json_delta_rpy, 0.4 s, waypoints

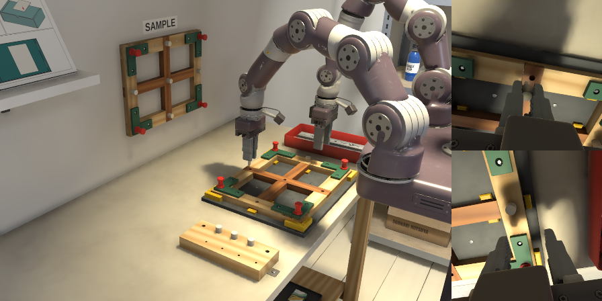R 347 -151 86, 0 0 -100, 0 -100 0, 46. L 500 35 70, -1 1 -100, 0 -100 -1, 14. Base. Camera -147 1135 647, 51 -76 -40, -83 -56 2

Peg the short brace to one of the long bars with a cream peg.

{"right": {"position": {"x": -0.1, "y": 0.1, "z": 0.0}}, "left": {"position": {"x": 2.0, "y": -7.3, "z": -1.1}, "rotation": {"roll": -0.4, "pitch": -0.2, "yaw": 0.0}, "grip": 0.00}}
